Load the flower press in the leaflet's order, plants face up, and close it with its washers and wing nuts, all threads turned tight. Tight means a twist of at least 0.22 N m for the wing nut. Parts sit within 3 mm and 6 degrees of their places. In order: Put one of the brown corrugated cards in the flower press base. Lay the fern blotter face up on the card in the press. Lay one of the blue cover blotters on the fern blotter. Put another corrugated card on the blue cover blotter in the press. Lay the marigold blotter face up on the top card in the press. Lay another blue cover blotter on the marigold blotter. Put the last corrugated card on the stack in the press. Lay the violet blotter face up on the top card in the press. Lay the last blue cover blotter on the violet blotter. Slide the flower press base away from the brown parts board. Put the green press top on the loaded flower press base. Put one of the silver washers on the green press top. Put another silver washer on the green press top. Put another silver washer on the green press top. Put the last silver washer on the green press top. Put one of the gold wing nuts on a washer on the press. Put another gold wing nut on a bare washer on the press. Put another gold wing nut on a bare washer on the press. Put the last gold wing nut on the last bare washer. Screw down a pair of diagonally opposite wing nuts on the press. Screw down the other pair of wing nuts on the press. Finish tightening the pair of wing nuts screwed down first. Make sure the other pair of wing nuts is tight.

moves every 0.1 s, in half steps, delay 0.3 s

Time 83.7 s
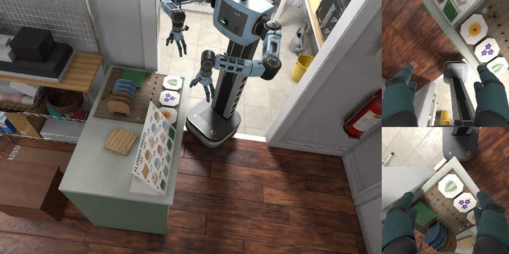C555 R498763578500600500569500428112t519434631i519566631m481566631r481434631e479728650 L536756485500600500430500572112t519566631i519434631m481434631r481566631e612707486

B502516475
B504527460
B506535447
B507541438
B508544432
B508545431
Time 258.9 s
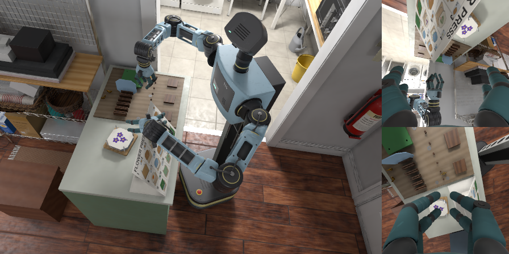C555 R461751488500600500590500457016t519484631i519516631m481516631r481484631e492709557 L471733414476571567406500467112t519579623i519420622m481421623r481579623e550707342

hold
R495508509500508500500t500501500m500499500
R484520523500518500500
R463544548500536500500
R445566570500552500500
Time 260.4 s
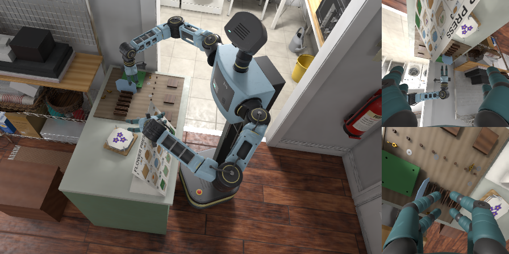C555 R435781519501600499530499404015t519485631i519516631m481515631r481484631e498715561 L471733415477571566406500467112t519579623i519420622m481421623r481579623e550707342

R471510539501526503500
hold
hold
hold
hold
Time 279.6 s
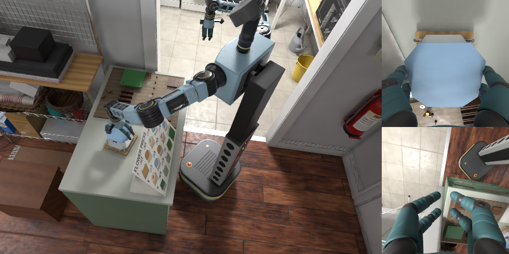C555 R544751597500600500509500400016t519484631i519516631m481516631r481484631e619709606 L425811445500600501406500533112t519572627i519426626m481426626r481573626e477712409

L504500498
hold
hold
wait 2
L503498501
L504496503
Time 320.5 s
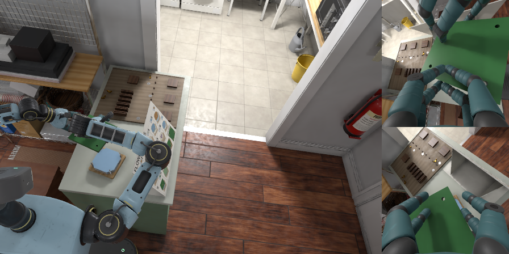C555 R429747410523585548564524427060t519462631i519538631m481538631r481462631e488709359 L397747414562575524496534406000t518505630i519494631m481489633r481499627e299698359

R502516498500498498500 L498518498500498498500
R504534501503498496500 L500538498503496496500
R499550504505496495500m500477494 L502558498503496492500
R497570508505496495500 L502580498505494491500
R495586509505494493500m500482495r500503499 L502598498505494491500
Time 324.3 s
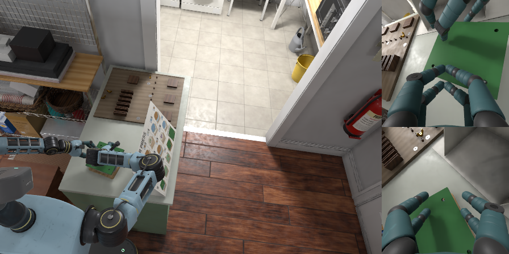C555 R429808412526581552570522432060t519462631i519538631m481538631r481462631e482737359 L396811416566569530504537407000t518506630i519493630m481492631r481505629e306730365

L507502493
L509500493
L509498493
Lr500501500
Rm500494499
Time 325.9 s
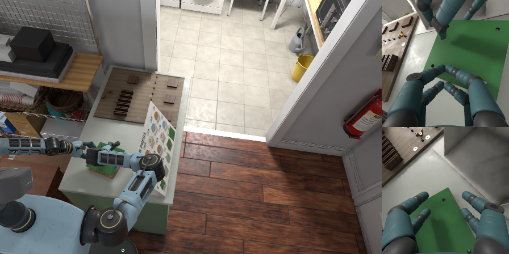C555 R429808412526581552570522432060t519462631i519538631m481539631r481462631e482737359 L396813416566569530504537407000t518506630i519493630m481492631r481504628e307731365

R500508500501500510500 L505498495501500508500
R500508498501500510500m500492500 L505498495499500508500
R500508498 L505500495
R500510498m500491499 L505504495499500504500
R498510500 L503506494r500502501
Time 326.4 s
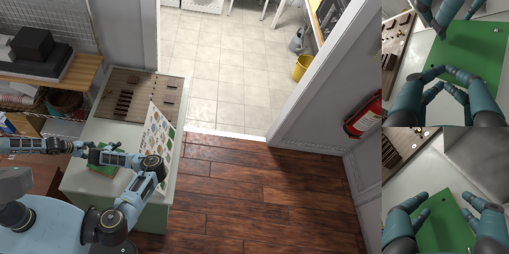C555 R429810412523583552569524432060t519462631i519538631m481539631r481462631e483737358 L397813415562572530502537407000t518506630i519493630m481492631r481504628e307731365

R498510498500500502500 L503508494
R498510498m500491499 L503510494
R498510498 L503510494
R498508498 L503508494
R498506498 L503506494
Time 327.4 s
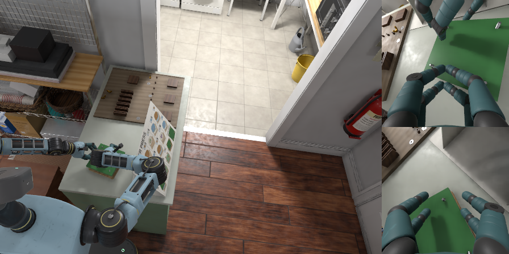C555 R429813412520583552568526432060t519462631i519538631m481538631r481462631e484739357 L397815415560574530501537407000t518506630i519493630m481491631r481504628e309732366

Rm500492500
R500500500 L501500496t500498499
R504500499 L496500497r500503501
R510496497 L488498498
R517490496m500493500 L482492499
R523476497 L476476499
R527460496m500498500 L474458498m500503499r500499500
R529438496m500504500 L474438498
R527418496m500506500 L476418499t500499501i500501501m500500501r500504502
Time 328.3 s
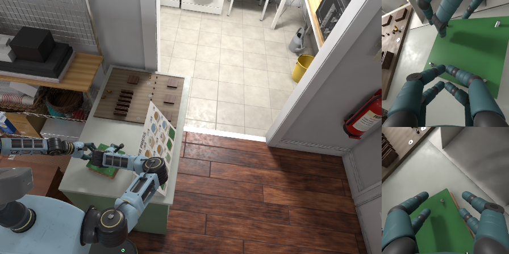C555 R430813412519583552568526432060t519462631i519538631m481534631r481462631e485739357 L395815415560574530501537407000t518507630i519493630m481492631r481506628e308732365

R525414496m500506500 L478414499
R519426497 L484424498r500503502
R513448496 L490446499i500502500m500501500r500500501
R506470499
L498486498t500499499i500502499m500500499r500502500
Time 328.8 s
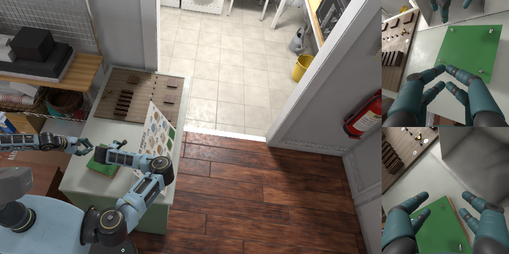C555 R435801412519583552568527432060t519462631i519538631m481536631r481462631e492733355 L390804416560574530501537407000t518507631i519493631m481492631r481509630e301725363

Lt500495498i500507497m500505498r500497498
Lt500493497i500510495m500508496r500493497
Lt500496498i500506497m500504498r500496498
Lr500498499
hold
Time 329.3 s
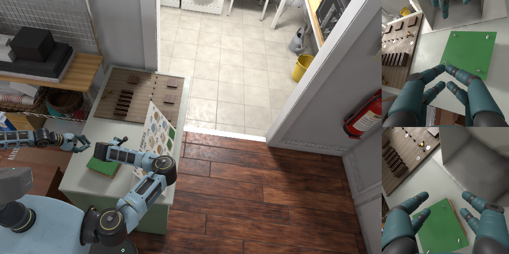C555 R437795412519583552568526432060t519462631i519538631m481537631r481462631e494730354 L389797416560574530501537407000t518506631i519493632m481494631r481510630e299721361

Lt500497499m500503499
R500500500 L502500498
Li500505498r500497499
Lt500497499
hold
hold
Lt500498499
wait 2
Li500504498
hold
R500494498 L500496498
R500482498e500480502 L500484498e504480503
R500464498e500462502 L500464498e504464503
R500448498e500448502 L501446496e502448502
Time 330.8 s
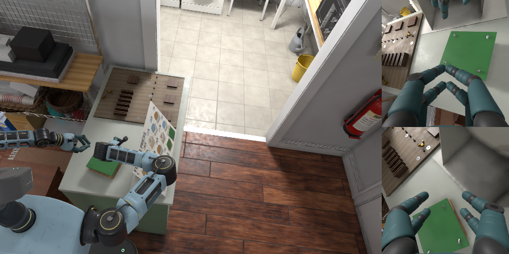C555 R437795412520583552568526432060t519462631i519538631m481537631r481462631e494730354 L389797416560574530501537407000t518506631i519493631m481495630r481509630e299722362

R501440496e500444500 L501440496e500446500
R501438496e500442500 L501438496e502444500
R500446498e498444500 L500446498e504446503
R500464498e498458502 L500464498e506460501
hold
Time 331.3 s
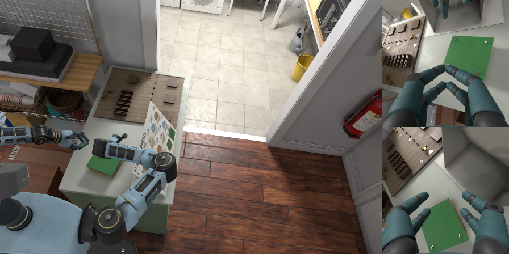C555 R437787412519583552568526432060t519462631i519538631m481537631r481462631e494723355 L389789416560574530501537407000t518506631i519493631m481495630r481509630e299715362

hold
hold
Lt500498499
hold
hold
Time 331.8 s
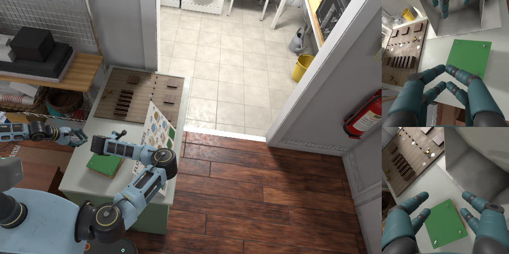C555 R437782412520583552568526432060t519462631i519538631m481537631r481462631e494716355 L389784416560574530501537407000t518506631i519493631m481495630r481509630e299708362

R500482498t500508500i500492500m500492500r500508500 L495492493494490499500t500499499i500503498
R500464498t500512500i500488500m500488500r500512500 L488486488484478500500t500503499i500499499m500499500r500500499
R498436500498496498500t500512500i500488500m500488500r500512500 L471472478468454499500t500509500i500492500m500493501r500504501
R492418503495488495500t500512500i500488500m500488500r500512500 L458460468454434499500t500511500i500489500m500490501r500507501
R474430514486466486500t500502499i500497499m500497499r500503499 L445448462440414497500t500508501i500491501m500491501
R456456528475442474500t500507498i500490497m500490497r500511497 L436444456432402496500
R444484536467418465500t500502499i500497499m500497499r500503499 L432442456428396498500e468466469
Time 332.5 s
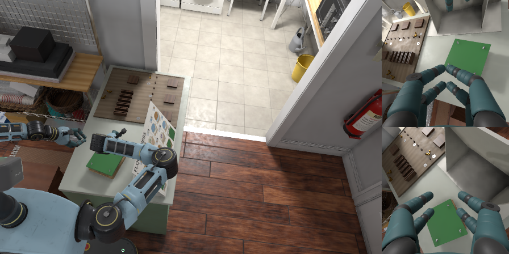C555 R437777412519583552568526432041t519472631i519529631m481528631r481471631e495714354 L387782415557576530511530405002t518510630i519492630m481494630r481510630e297706361

R446498537461402460500t500508499i500490498m500490498r500510498 L430440455428392498500t500499500i500499500e474462472
R473492520459390460500t500502501i500499501m500499501r500501501 L430440453433388500500i500501500
R508476499459384464500t500502500i500497500m500497500r500504500 L430438451439384503500i500501500
R544458476460380466500t500507498i500489497m500489497r500511497 L433438450447382506500
R568444463462380470500t500499501i500501501m500502501r500498501 L433438450450378511500t500499500i500501500
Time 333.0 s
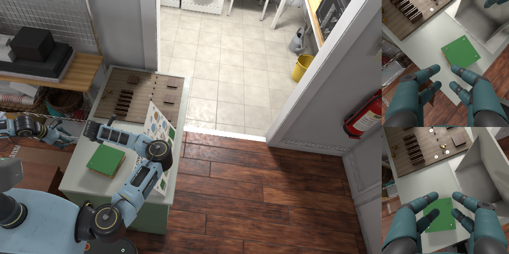C555 R429769417516589544592503461022t519481630i519519630m481518630r481481630e488707359 L374772407541588525568490427018t518517631i519483631m481485631r481516631e290700354

R579440457463378474500 L433438450454378513500e491466480
R584438454463376476500r500493502 L434440452456376514500
R584438454464374481500 L439442447459376516500
R586436454466374485500 L448448442463378519500
R582432451467372489500 L465458438471392518500
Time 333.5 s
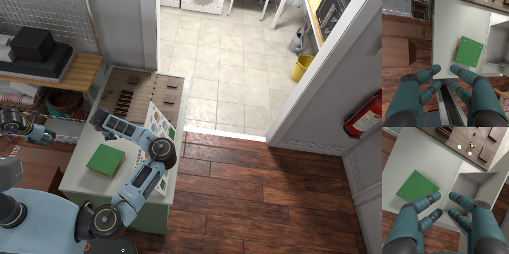C555 R436762414509596528589480541016t519483631i519515630m481515630r481485630e494700356 L360760398521596516597478505015t518516631i519484631m481485631r481516631e285694348

R580432453469374493500 L480470443477412517500
R569444457472386498500 L492482458486442512500
R558460464476404501500 L498490475
R538478475484436500500
R520490485490464499500
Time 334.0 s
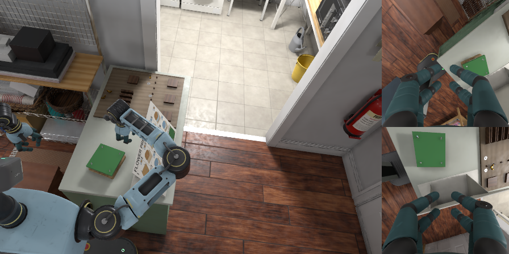C555 R451749405502599510523489597021t519482631i519518631m481518631r481482631e506695346 L350751387504600503566495575015t518515631i519484631m481485631r481516631e284690344

hold
hold
R501498496
R500498498500500500500
hold
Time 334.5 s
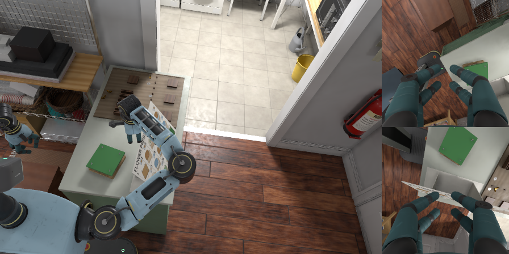C555 R459745400500600500479500598021t519482631i519518631m481519631r481482631e509695342 L350750385500600500555500583015t518515631i519484631m481485631r481516631e284689345

hold
B498497503
B496491509
B493483516
B490476522
B487470528
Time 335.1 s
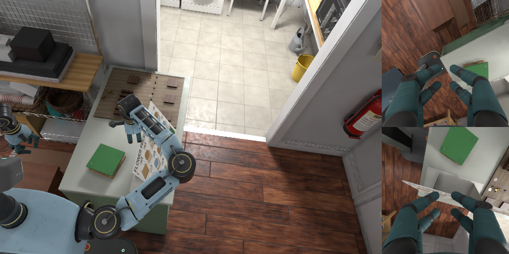C555 R459745400500600499479501598021t519482631i519518631m481519631r481482631e509695342 L350750384500600500555500583015t518515631i519484631m481485631r481516631e284689344

L507498495500500502500 B485464534
R503500497 B483458540
B481452545
B479448549
B477444553
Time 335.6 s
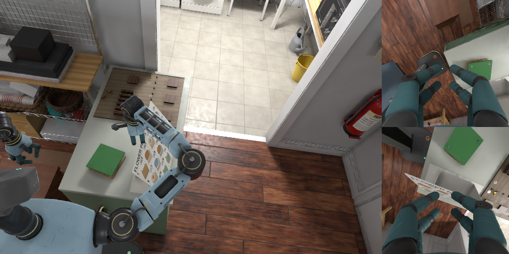C555 R462744399500600500470500595021t519482631i519518631m481519631r481482631e517695346 L354750373500600500548500588015t518515631i519484631m481485631r481516631e293689328

B476440556
B476437559
B475435561
B474433562
B474432563
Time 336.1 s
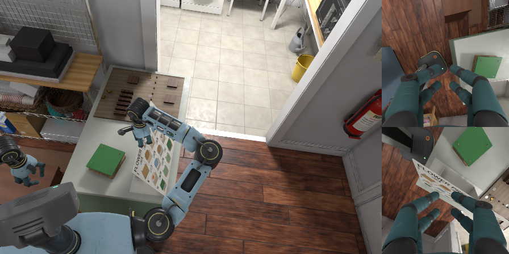C555 R467744397500600500453500588021t519482631i519518631m481519631r481482631e532695355 L367750351500600499530500595015t518515631i519484631m481485631r481516631e315689295

L503498499 B474433563
B475434562
B475435560
B476437558
B477441555
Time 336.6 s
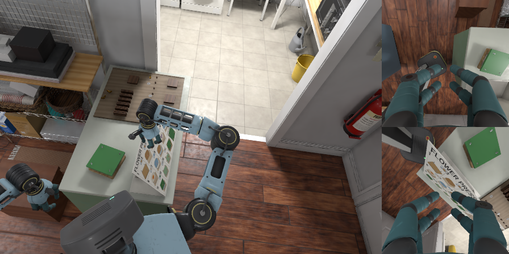C555 R476745396500600500432500573021t519482631i519518631m481519631r481482631e548695371 L391750326500600500505500600015t518515631i519484631m481485631r481516631e351689262

B478445552
B479449548
B481454543
B484460538
B486466533
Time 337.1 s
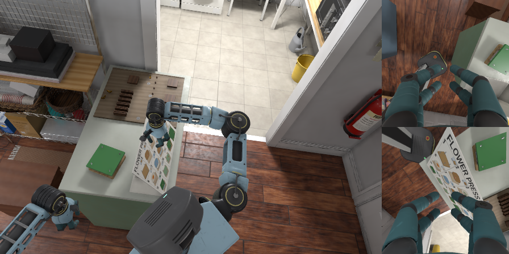C555 R484745398500600500418500557021t519482631i519518631m481519631r481482631e558695388 L414750312500600499484501599015t518515631i519484631m481485631r481516631e390689240

B488472527
B491478520
B494485514
B496492508
B499497503
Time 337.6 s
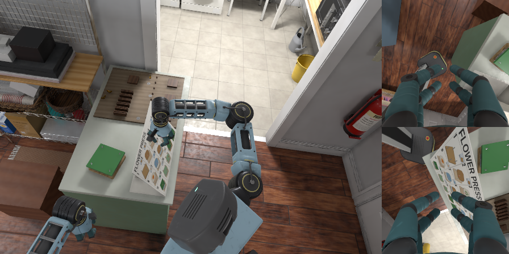C555 R488745399500600499411500546021t519482631i519518631m481519631r481482631e563695400 L430750305500600499471501596015t518515631i519484631m481485631r481516631e416689230

B500496503
B500491507
B499485512
B499480516
B499475519
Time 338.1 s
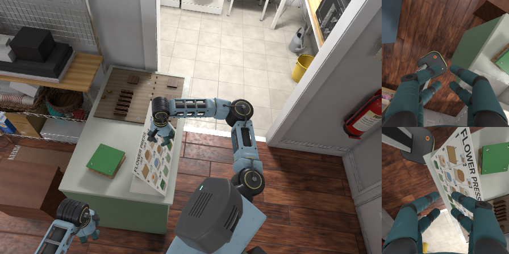C555 R487745399500600500410501544021t519482631i519518631m481519631r481482631e564695403 L432750304501600500469500595015t518515631i519484631m481485631r481516631e423689229

B499471523
B499466527
B499461531
B499457534
B499454537
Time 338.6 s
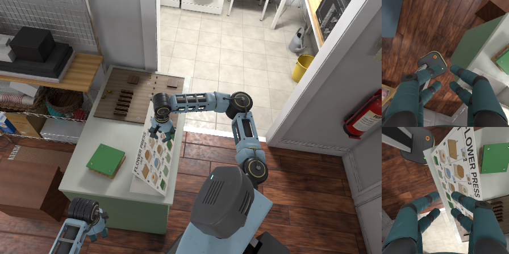C555 R488745405500600500407500537021t519482631i519518631m481519631r481482631e564695413 L440750306500600500462500593015t518515631i519484631m481485631r481516631e434689230

B499450540
B499446543
B500443545
B500441547
B500438549
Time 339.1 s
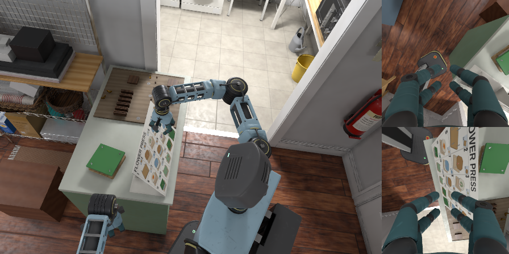C555 R488744415500600500403500524021t519482631i519518631m481519631r481482631e562695432 L454750310500600500450500586015t518515631i519484631m481485631r481516631e457689234

B499436551
B499434553
B500433554
B500432554
B500431554
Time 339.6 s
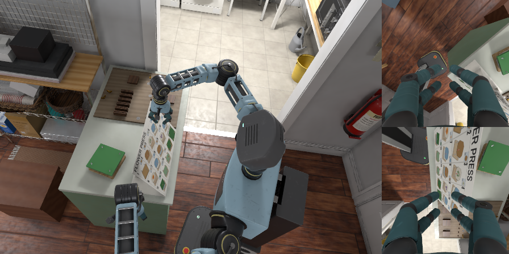C555 R485745429501600500400501506021t519482631i519518631m481519631r481482631e555695459 L470750320501600500435501576015t518515631i519484631m481485631r481516631e488689245

B500431555
B500431555
B500431555
B500432554
B499434553
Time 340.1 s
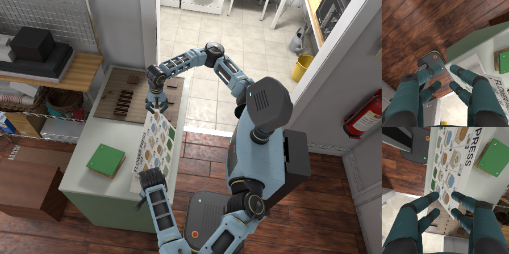C555 R479745443500600500401500485021t519482631i519518631m481519631r481482631e541695487 L487750333501600500421501561015t518515631i519484631m481485631r481516631e519689263

B499436551
B500437550
B500439548
B499442546
B499446543
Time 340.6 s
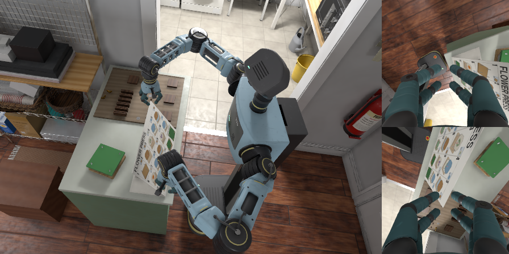C555 R470745456500600500406500466021t519482631i519518631m481519631r481482631e523695511 L500750350500600500410500544015t518515631i519484631m481485631r481516631e546689288

B499449541
B499452538
B499456535
B499461532
B499465528
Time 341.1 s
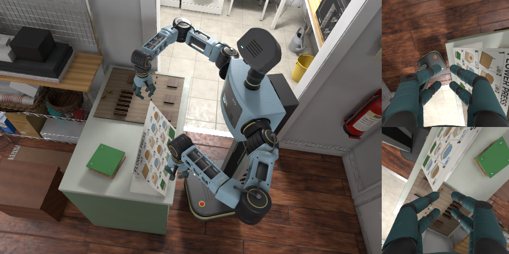C555 R461745465500600500413500451021t519482631i519518631m481519631r481482631e503695528 L509750365501600500404501528015t518515631i519484631m481485631r481516631e564689312

B499469524
B499474521
B500479517
B500483513
B499488509
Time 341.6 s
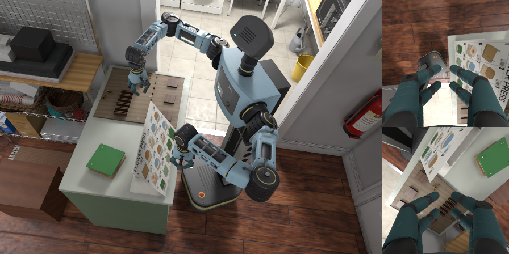C555 R455745470501600500419500442021t519482631i519518631m481519631r481482631e489695538 L512750376501600500402501518015t518515631i519484631m481485631r481516631e574689330

B499494505
hold
hold
hold
hold
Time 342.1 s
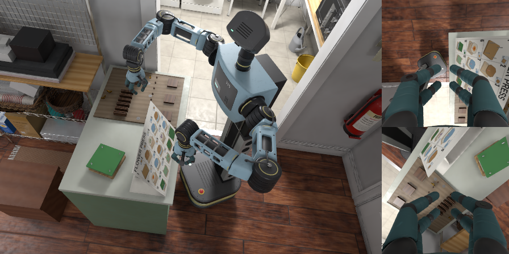C555 R452745472501600500421500439021t519482631i519518631m481519631r481482631e483695541 L513750380501600500401501514015t518515631i519484631m481485631r481516631e577689337

hold
hold
hold
hold
hold
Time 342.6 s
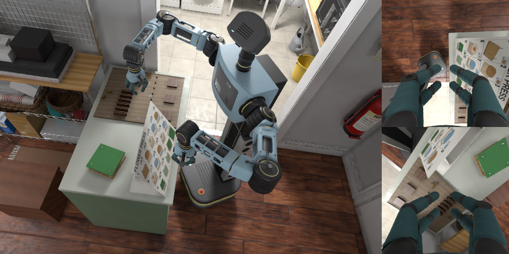C555 R452745471500600500421500439021t519482631i519518631m481519631r481482631e483695541 L514750379501600500401501514015t518515631i519484631m481485631r481516631e577689337

E494500
E473502
E442506
E408510
E380512
E363514
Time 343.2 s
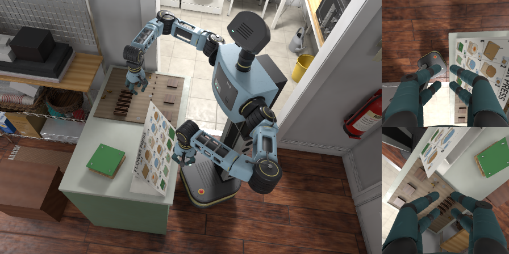C555 R453745471500600500421500439021t519482631i519518631m481519631r481482631e483695541 L514750379501600500401501514015t518515631i519484631m481485631r481516631e577689337

E360514
E371513
E396511
E430507
hold
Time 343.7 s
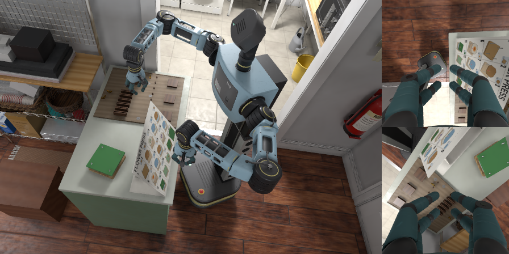C555 R453745471500600500421500439021t519482631i519518631m481519631r481482631e483695541 L514750379501600500401501514015t518515631i519484631m481485631r481516631e577689337

hold
hold
hold
hold
hold
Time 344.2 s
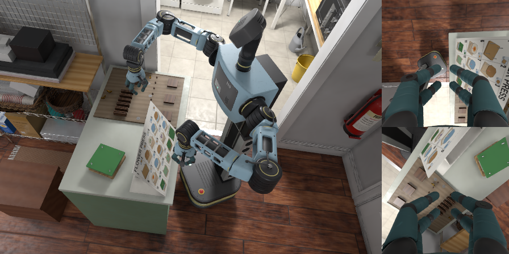C555 R453745471500600500421500439021t519482631i519518631m481519631r481482631e483695541 L514750379501600500401501514015t518515631i519484631m481485631r481516631e577689337

R504500503
R503510512
R506522526
R508548554
R509572582
R512594607
R516606623
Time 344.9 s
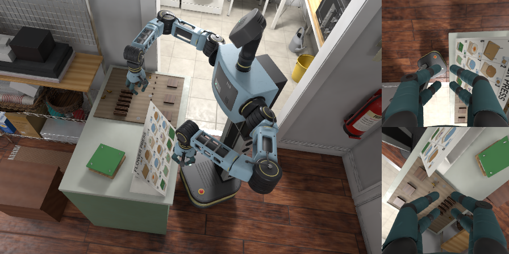C555 R453747473500600500421500439021t519482631i519518631m481519631r481482631e483696543 L514750379501600500401501514015t518515631i519484631m481485631r481516631e577689337

R517608631
R517602631
R518584624500498500500
R516572610
R512578578
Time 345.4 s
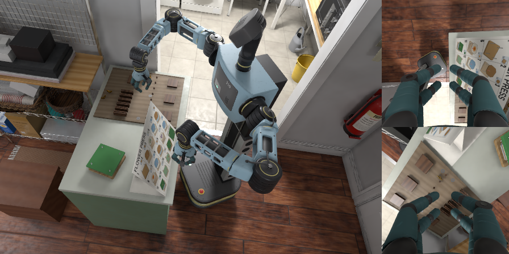C555 R455766495500600500421500439021t519482631i519518631m481519631r481482631e493702558 L514750379501600500401501514015t518515631i519484631m481485631r481516631e578689337

R508594545
R505610520
R503616505
R504614494e466522470
R507606481
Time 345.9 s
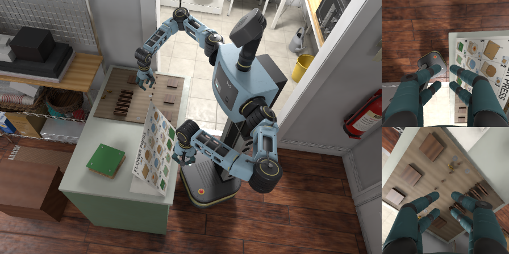C555 R457783512501600499421500438021t519482631i519518631m481519631r481481631e504706568 L514750379500600500401500514015t518515631i519484631m481485631r481516631e577689337

R510592464
R512580450
R513566439
R513556439
R511542448
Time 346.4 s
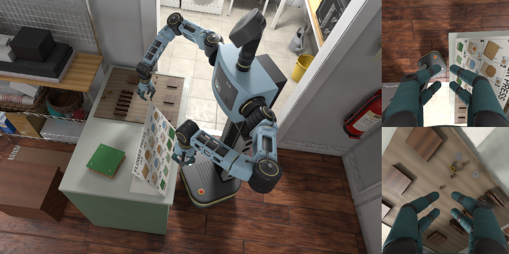C555 R457804509501600500421501438021t519482631i519518631m481519631r481481631e498711563 L514750379501600500401501514015t518515631i519484631m481485631r481516631e577689337

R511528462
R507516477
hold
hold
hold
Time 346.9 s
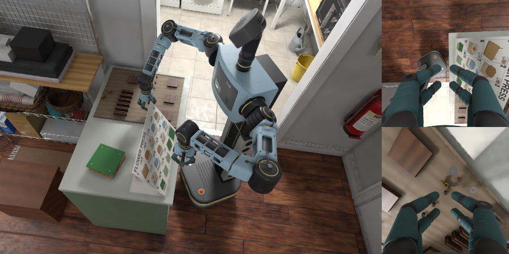C555 R459814499501600500421501438021t519482631i519518631m481519631r481481631e491716554 L514750379501600500401501514015t518515631i519484631m481485631r481516631e577689337

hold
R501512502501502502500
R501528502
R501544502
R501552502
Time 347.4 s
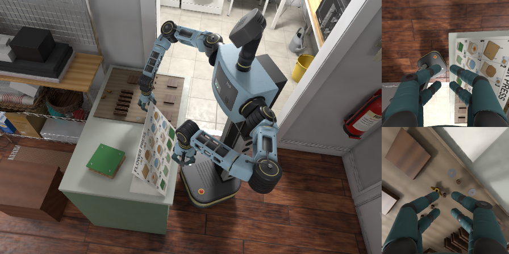C555 R459815498500600500421500438021t519482631i519518631m481519631r481481631e491717553 L514750379501600500401501514015t518515631i519484631m481485631r481516631e577689337

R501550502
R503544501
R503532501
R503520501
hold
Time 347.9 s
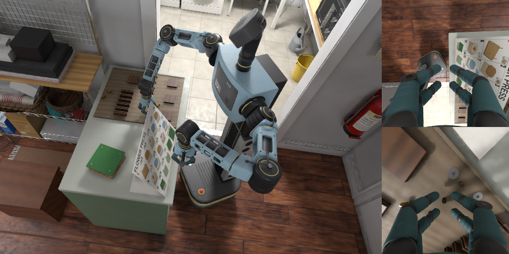C555 R459824498500600500421500439021t519482631i519518631m481519631r481481631e490720550 L514750379501600500401501514015t518515631i519484631m481485631r481516631e577689337

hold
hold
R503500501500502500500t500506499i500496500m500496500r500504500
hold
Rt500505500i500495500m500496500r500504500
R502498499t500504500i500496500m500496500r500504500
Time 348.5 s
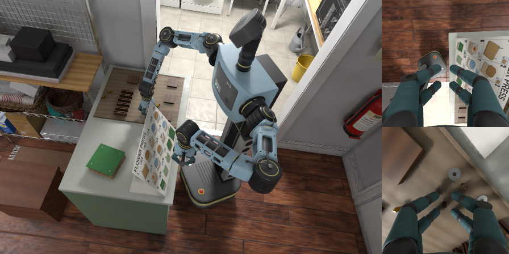C555 R459827498500600500421500439021t519482631i519518631m481519631r481482631e489722548 L514750379501600500401501514015t518515631i519484631m481485631r481516631e577689337

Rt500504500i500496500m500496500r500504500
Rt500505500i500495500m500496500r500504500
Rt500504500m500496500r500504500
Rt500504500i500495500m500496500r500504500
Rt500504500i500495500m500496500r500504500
